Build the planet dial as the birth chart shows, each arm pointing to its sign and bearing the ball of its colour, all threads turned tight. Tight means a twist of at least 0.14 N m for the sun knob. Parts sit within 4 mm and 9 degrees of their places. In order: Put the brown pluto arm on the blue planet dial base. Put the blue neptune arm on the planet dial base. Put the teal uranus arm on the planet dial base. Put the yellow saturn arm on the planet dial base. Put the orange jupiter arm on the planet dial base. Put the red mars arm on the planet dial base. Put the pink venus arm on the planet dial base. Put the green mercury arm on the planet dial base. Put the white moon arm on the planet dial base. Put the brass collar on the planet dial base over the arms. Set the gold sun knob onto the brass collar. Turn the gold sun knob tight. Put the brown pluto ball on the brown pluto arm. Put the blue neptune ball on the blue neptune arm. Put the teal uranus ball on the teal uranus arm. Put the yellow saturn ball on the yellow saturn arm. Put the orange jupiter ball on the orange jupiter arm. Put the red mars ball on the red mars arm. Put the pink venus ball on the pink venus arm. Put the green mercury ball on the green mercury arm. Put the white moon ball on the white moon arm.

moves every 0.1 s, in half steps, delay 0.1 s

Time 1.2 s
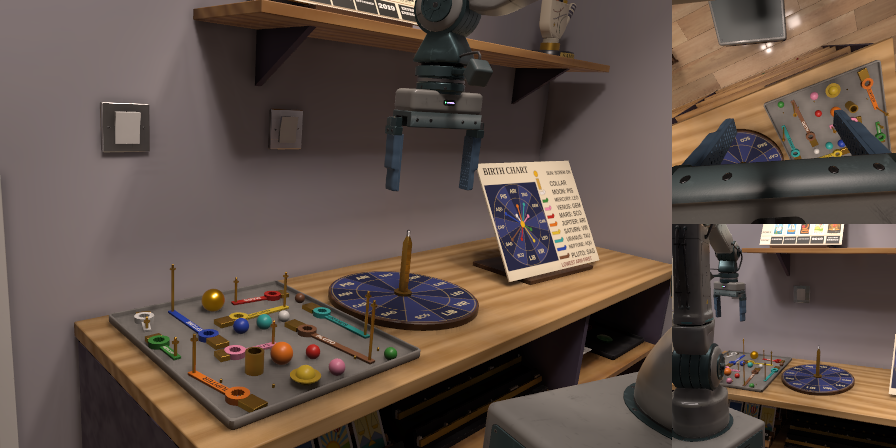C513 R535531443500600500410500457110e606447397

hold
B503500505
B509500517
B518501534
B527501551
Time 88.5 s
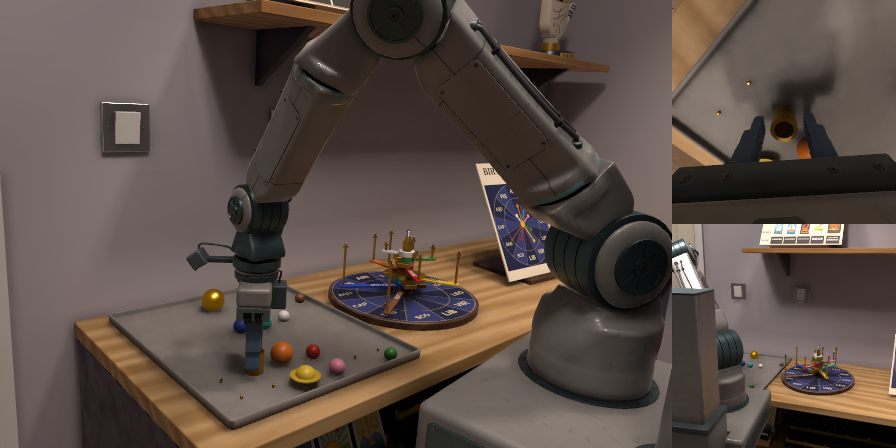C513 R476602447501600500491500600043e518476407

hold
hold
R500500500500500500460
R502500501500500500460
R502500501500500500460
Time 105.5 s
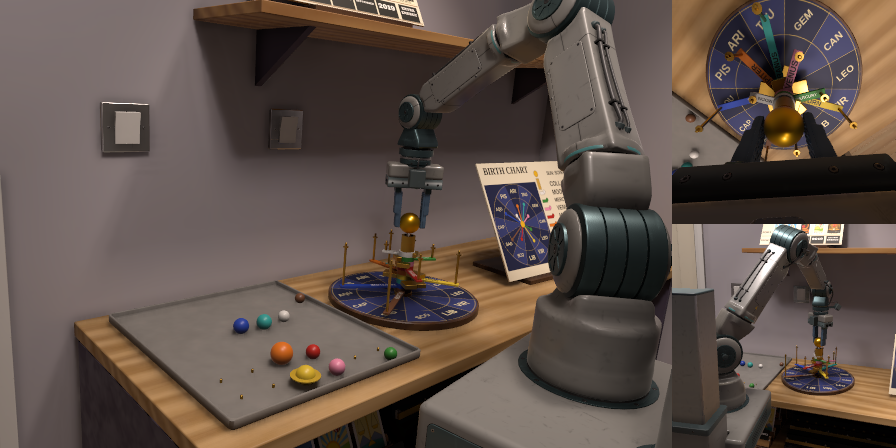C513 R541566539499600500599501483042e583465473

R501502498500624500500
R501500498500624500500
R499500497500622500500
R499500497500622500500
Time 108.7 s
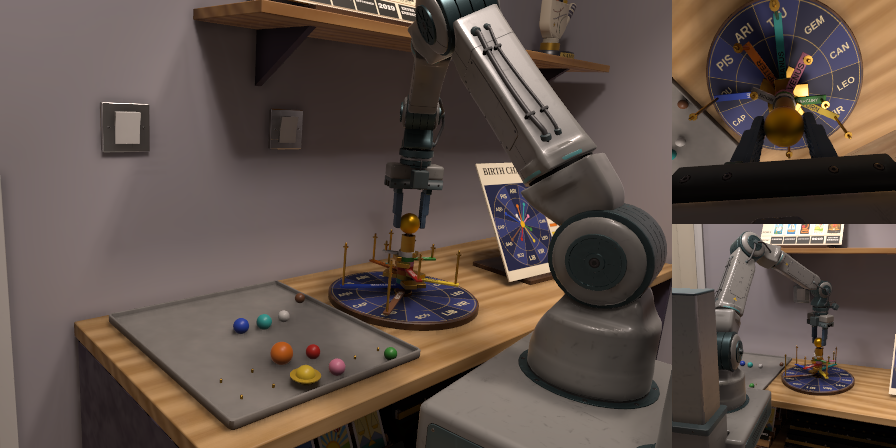C513 R541566539500600501598500521053e541470459

R502502501500500500500
hold
hold
hold
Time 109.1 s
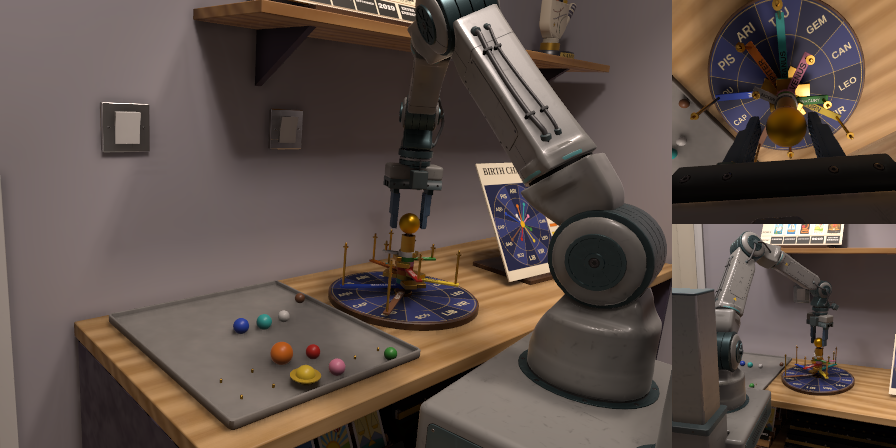C513 R541567539500600501598500521053e541470459

R502500501500452500500
R503498499500404500500
R503498499500378500500
R501498498500378500500
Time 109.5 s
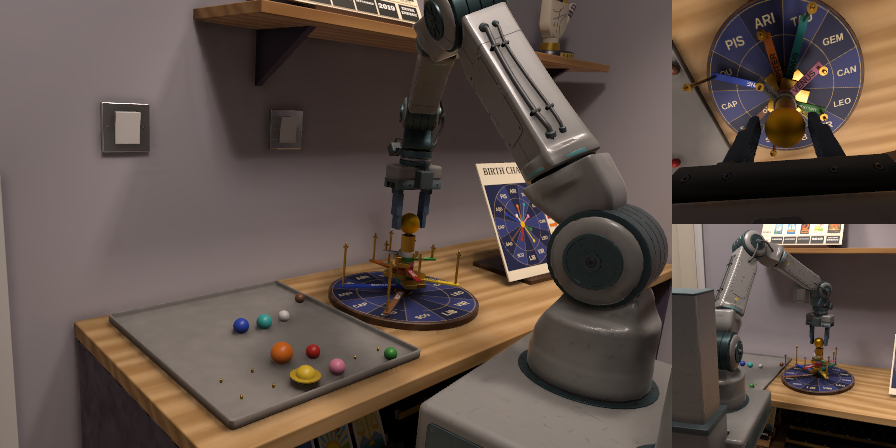C513 R542567539500600500573500568053e546468460

R498498499500378500500
R500498500502378501500
R500500500502376501500
R498500499500376500500
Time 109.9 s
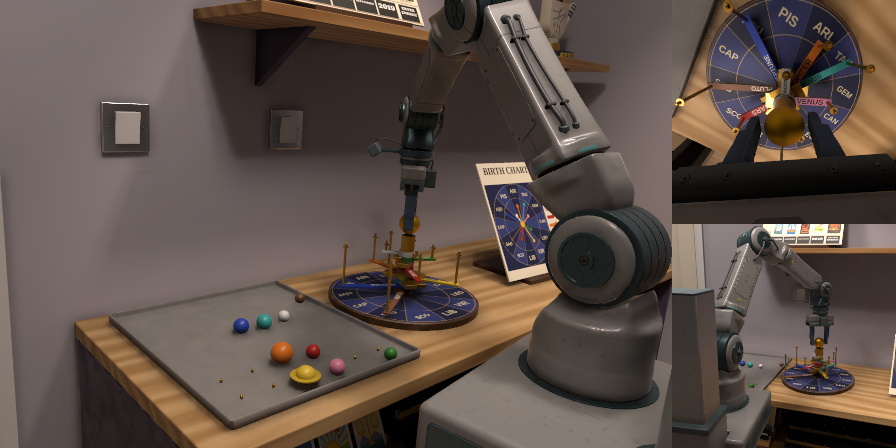C513 R541566539500600500494500600053e553465462

R498500499500376500500
R500498500500378500500
R503498499500378500500
R500500500500378500500
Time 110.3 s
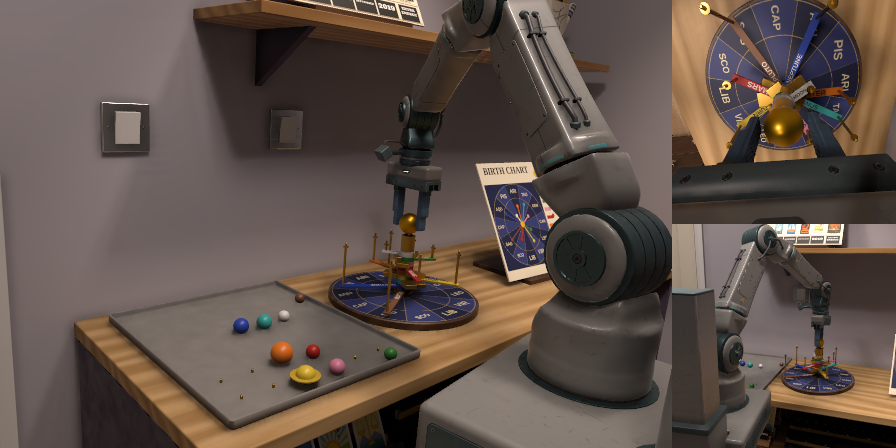C513 R541566539500600500420500559053e559464464

R500500500500378500500
R500500500500378500500
R500500500500378500500e534496512
R500500500500378500500
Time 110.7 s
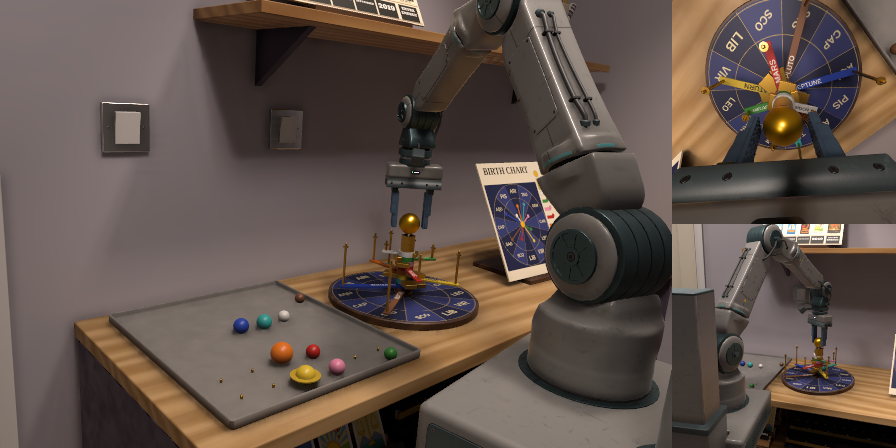C513 R541566539500600500403500476053e565463466

R502500501500378500500
R500500500500376500500
R498500499500376500500
R503500499500378500500
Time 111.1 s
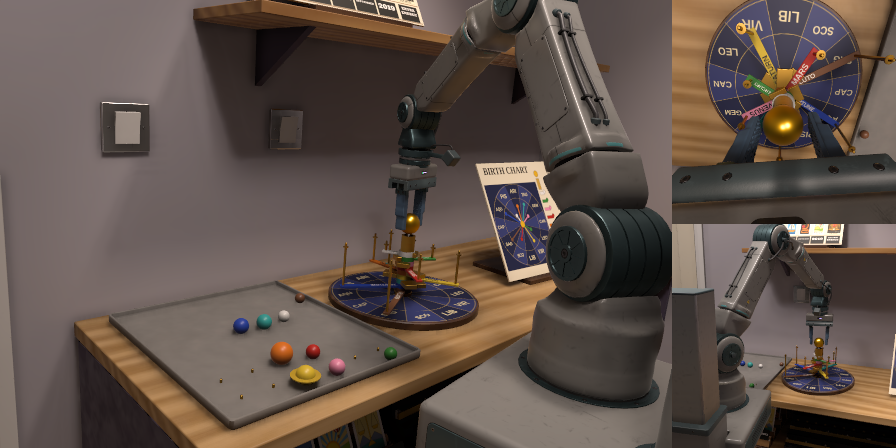C513 R541566539500600500456500410053e571463468

R503500499500378500500
R500500500500378500500
R500500500498378499500
R500500500498378499500
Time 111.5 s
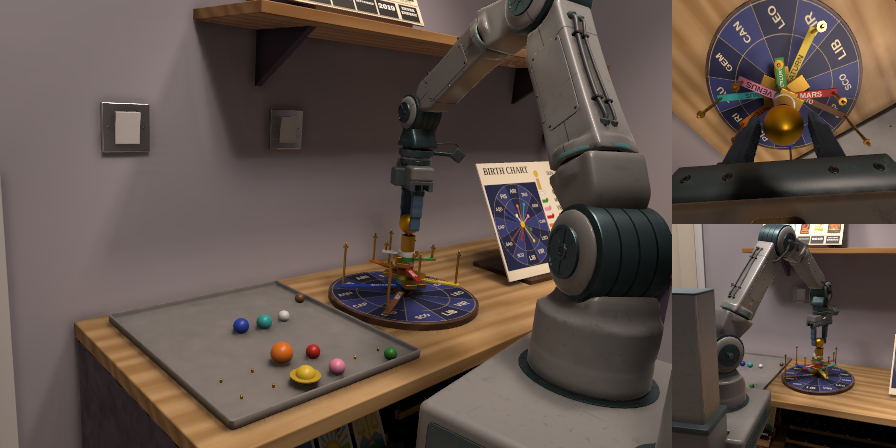C513 R541566539500600500540500409053e577464470

R500500500500378500500
R500500500499376502500
R500500500500376500500
R502500501500378500500
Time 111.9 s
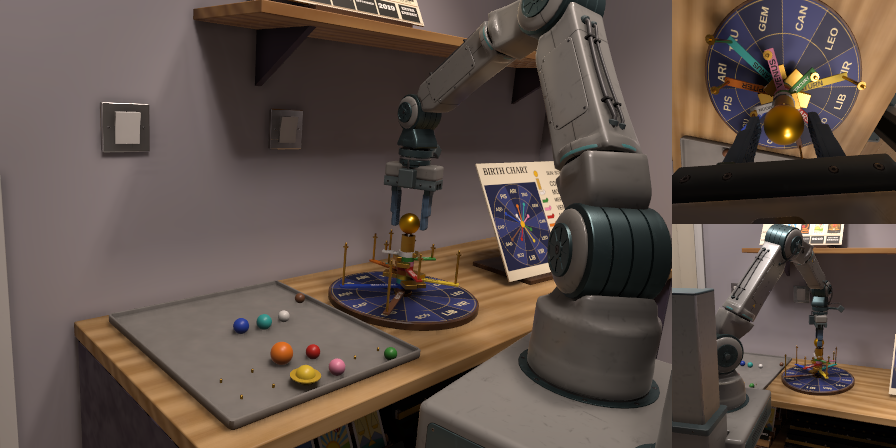C513 R541566539500600500596500473053e583465473

R500502500500378500500
R500502500500386500500e543518521
R500500500500426500500
hold
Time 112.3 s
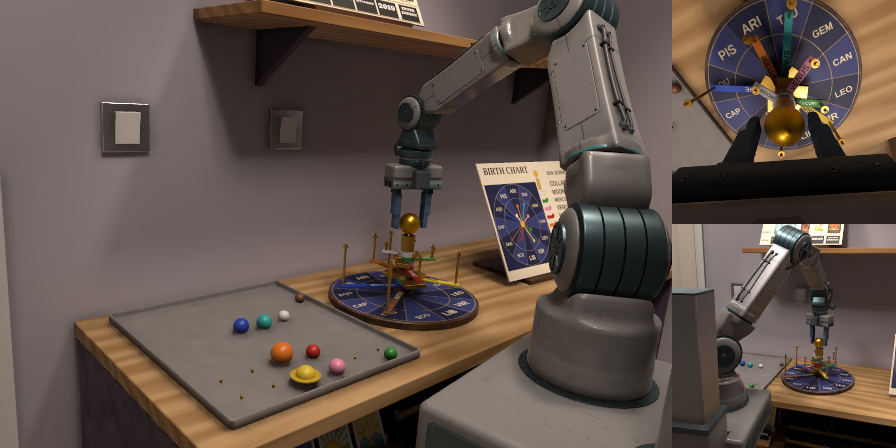C513 R541566539500600500589500545053e590468476

R498498499500496500500
R498500499
R500500500500500500460
R500500500500500500460
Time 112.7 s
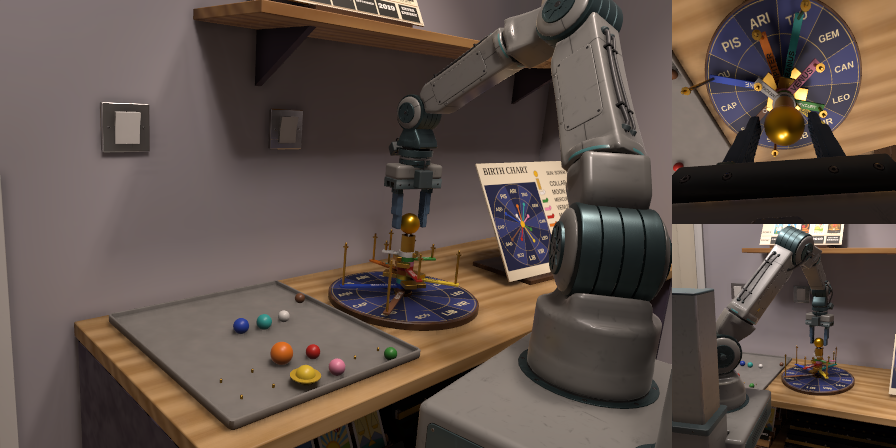C513 R541566539500600501588500547043e590468476

R498500499500500500460
R500500500500500500490
R500500500500500500490
R500500500500500500490
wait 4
R498500499500548500504
R498500499500598500500
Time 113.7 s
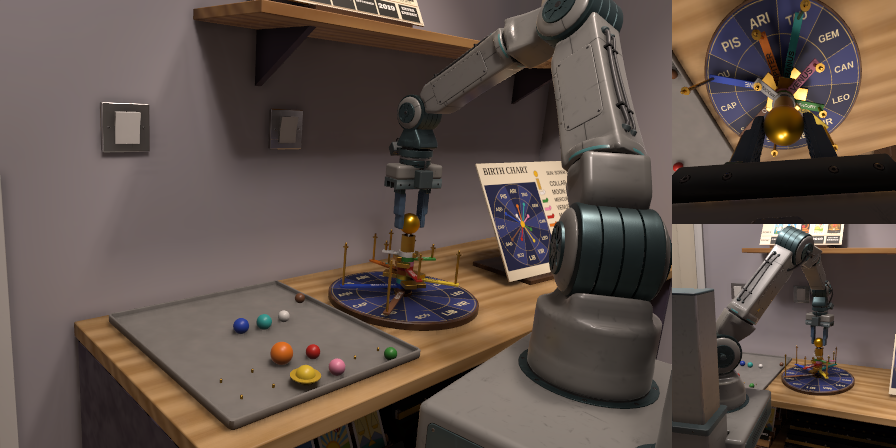C513 R541566539500600500593500537042e589467476

R498500499500622500500
R498500499500622500500
R498500499500622500500
R498500499500622500500
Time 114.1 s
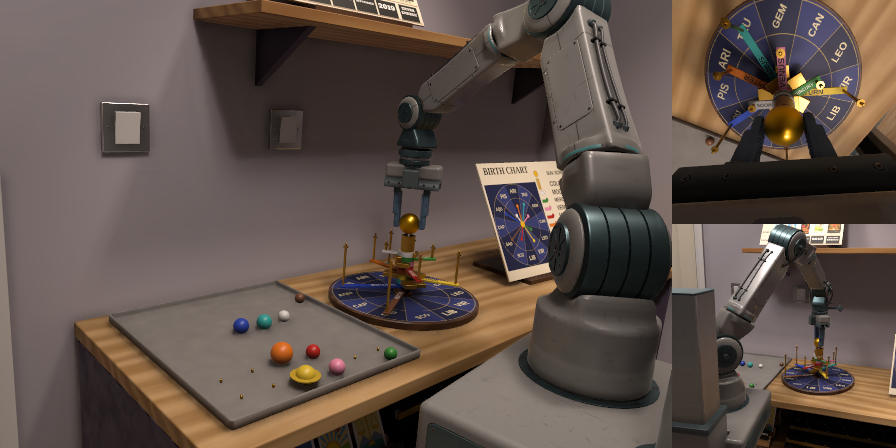C513 R541566539500600500588500453042e582465473

R498500499500622500500
R498500499502622501500
R498500499500624500500
R498500499500624500500
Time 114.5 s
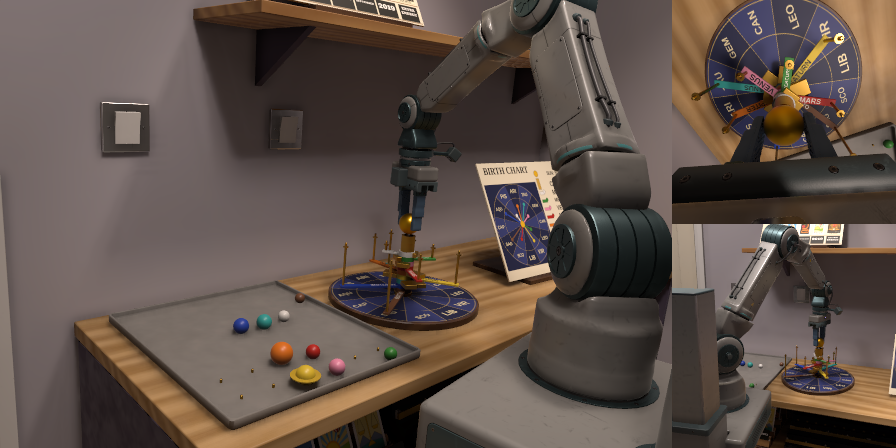C513 R541566539500600500520500402042e576464470

R498500499500622500500
R498500499500622500500
R498500499500622500500
R498500499500622500500
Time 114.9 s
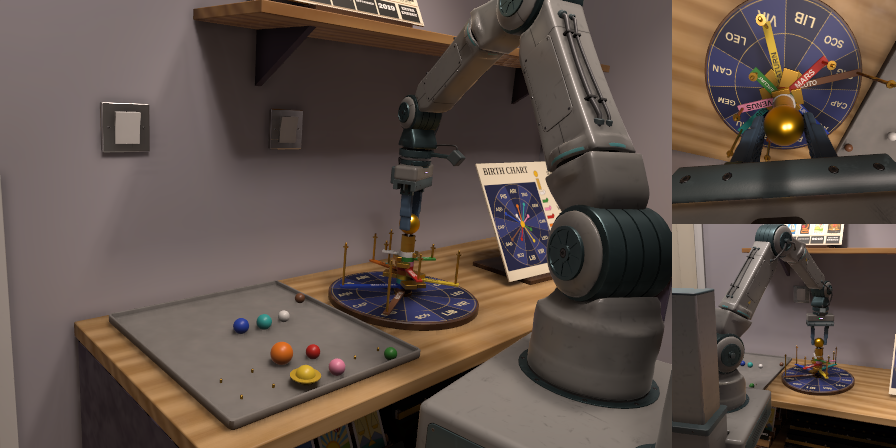C513 R541566539500600500438500422042e570463468

R498500499500622500500
R498500499500624500500
R498500499498624499500
R499500497498622499500
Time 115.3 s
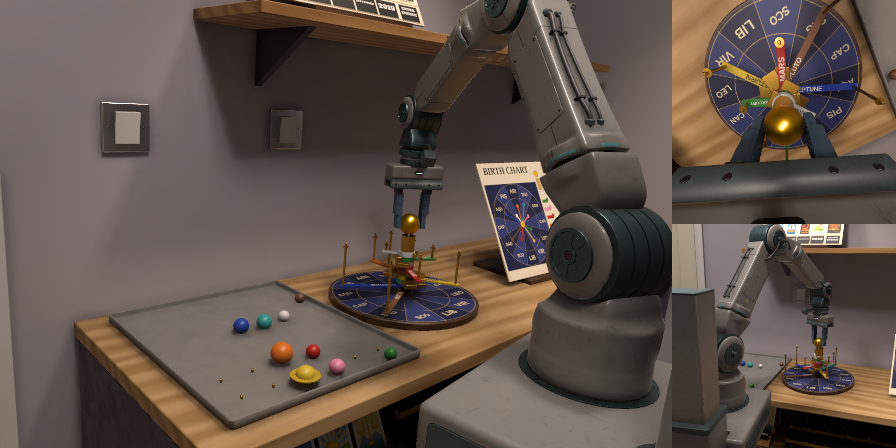C513 R541567539500600500400500498042e565463466

R498500499500622500500
R498500499500622500500
R496500498498622499500
R496500498498624499500
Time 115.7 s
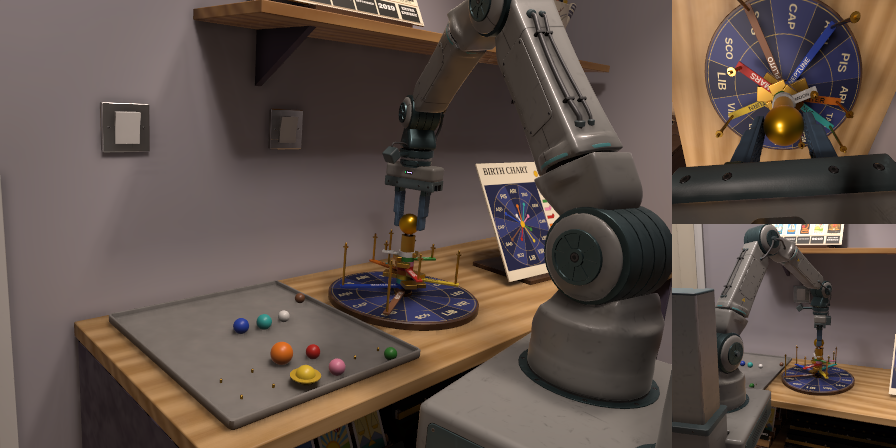C513 R542567539500600500434500575042e559464464

R496500498500624500500
R496500498500622500500
R496500498497622501500
R496500498497622501500
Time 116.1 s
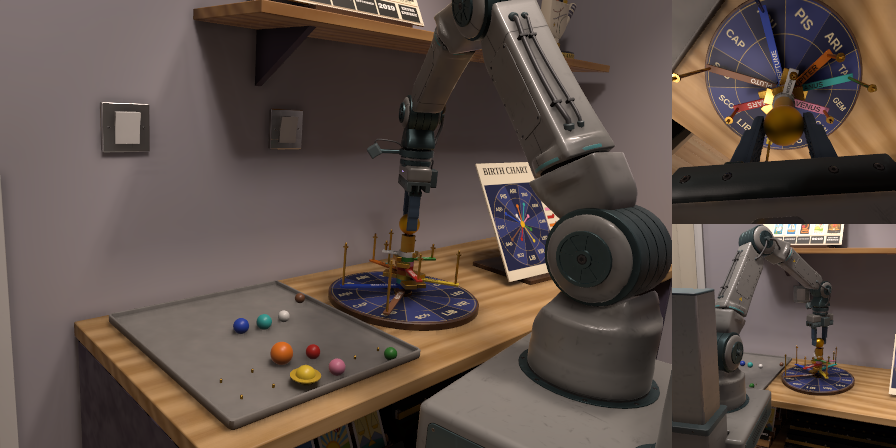C513 R542567539500600500515499599042e552465462

R496500498497622501500
R496500498497622501500e472510493
R496500498499624502500
R496500500499616502500
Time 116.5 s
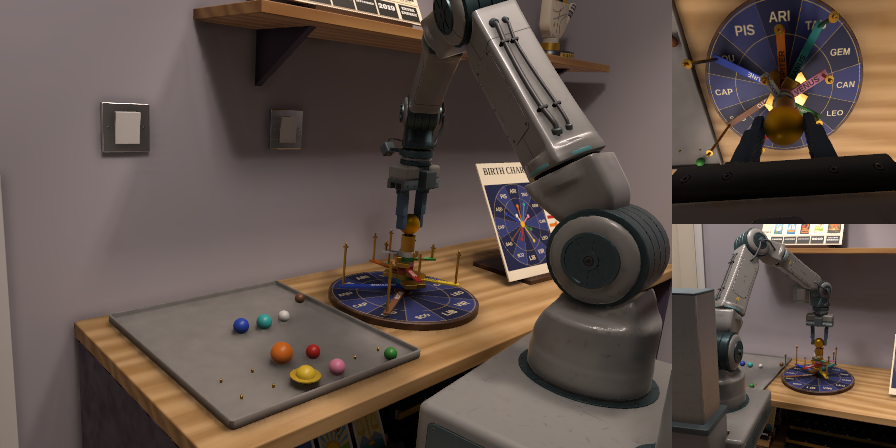C513 R542567539500600501586500552042e546467460

R496500500499574502500
hold
R496500500499504502500
hold
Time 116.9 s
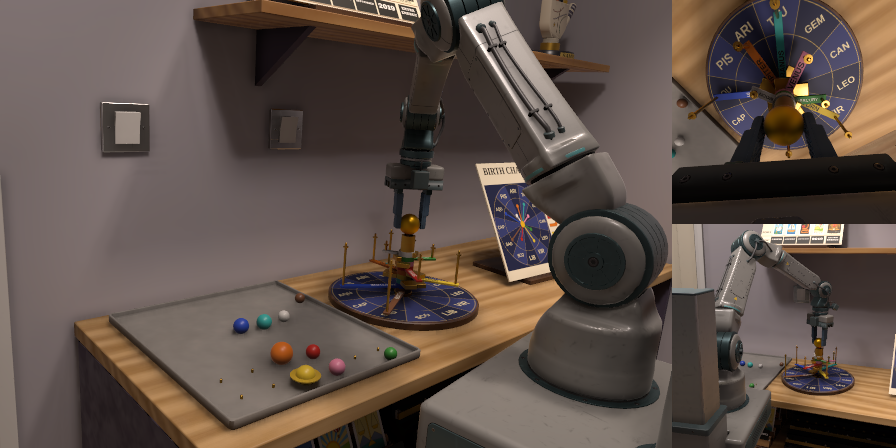C513 R542567539500600500598500521042e542469460

hold
R496500500499500502511
hold
hold
R504500500
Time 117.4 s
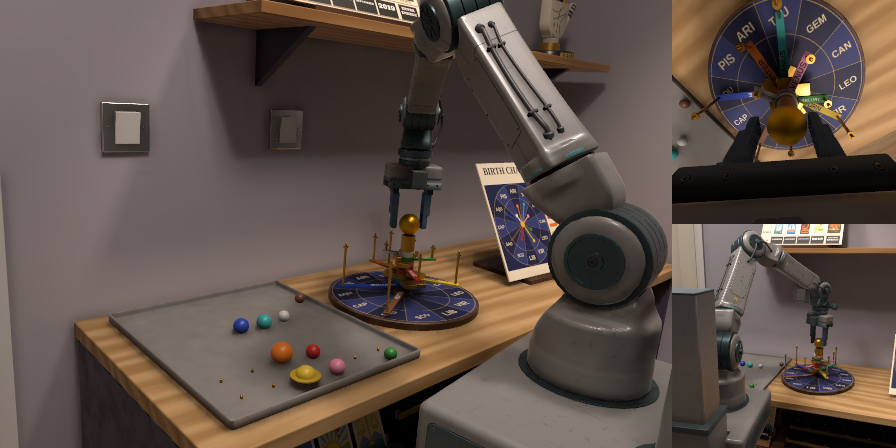C513 R541567539500600500598500520053e542469460

hold
hold
hold
R503500499500450500500
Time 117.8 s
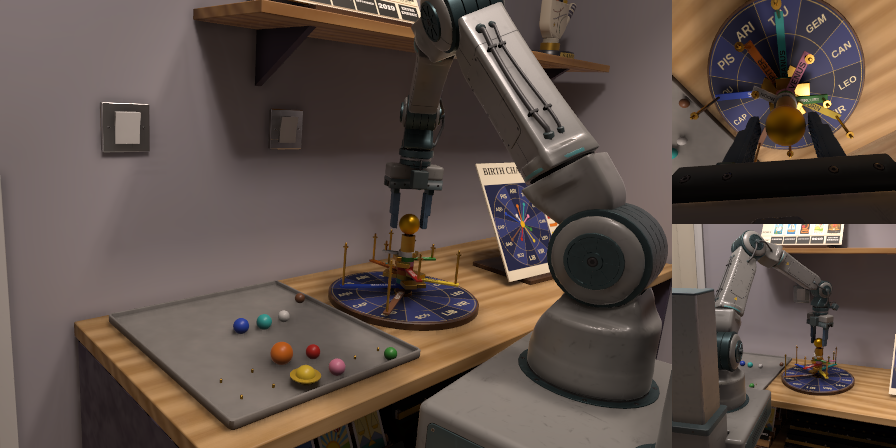C513 R541567539500600500598500521053e543469460

R503500499501402498500
R502500501502380501500
R498500499502378501500
R500500500500376500500
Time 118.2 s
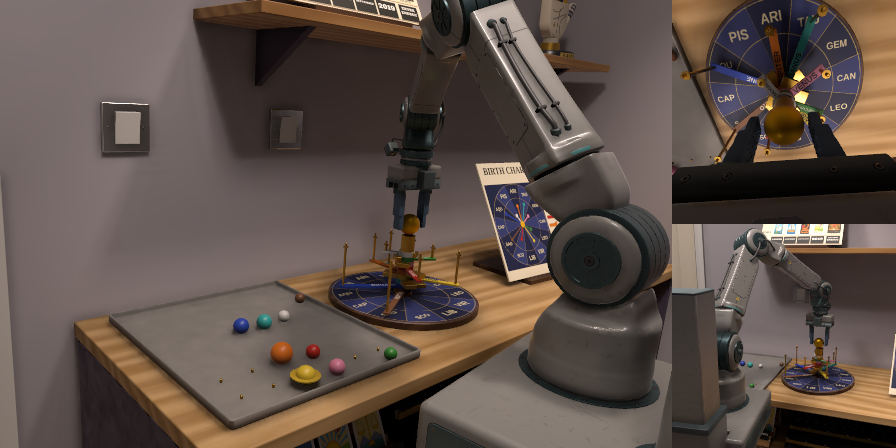C513 R541567539500600500565500576053e549466461

R500500500500376500500
R500498500500378500500
R498498499502378501500
R498500499502378501500
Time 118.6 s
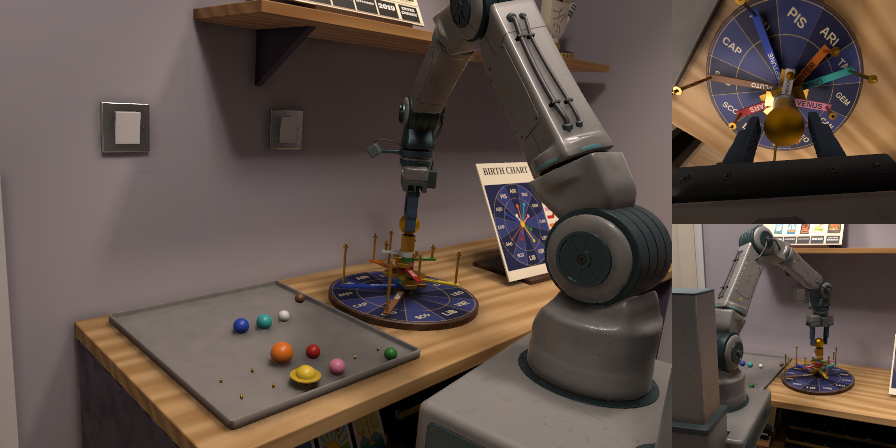C513 R541567539500600500483500599053e556464463

R500500500500378500500
R502500501500378500500
R500500500500376500500
R500500500500376500500
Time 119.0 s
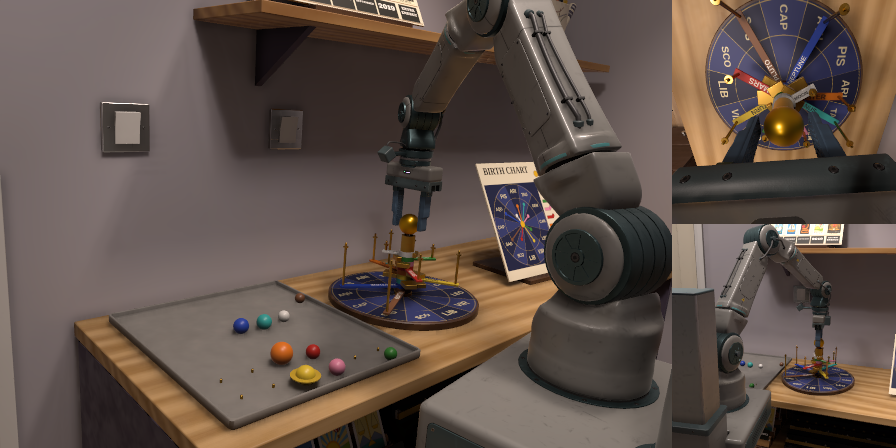C513 R541567539500600500414500551053e562463465

R500500500500378500500
R500500500500378500500
R500500500500378500500
R500498500500378500500
